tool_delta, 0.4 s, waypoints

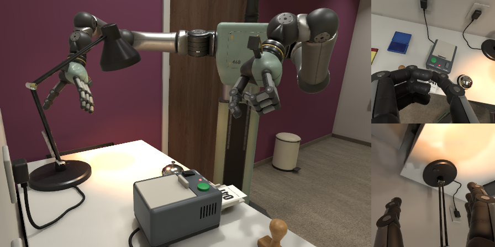R -381 169 758, -6 87 -50, 98 -4 -18, 126, tips 0 -75 145, 23 74 147, 0 74 147, -23 74 147. L 121 110 505, -48 76 -44, -70 -3 71, 0, tips 0 1 146, 23 -11 111, 0 -12 111, -23 -11 111. Camera 1160, 1 27 96, 100 -3 0

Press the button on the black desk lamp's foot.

Rt500500500i500500500m500501500r500500500 L500500500500500500626t500573500i500441536m500441537r500441536
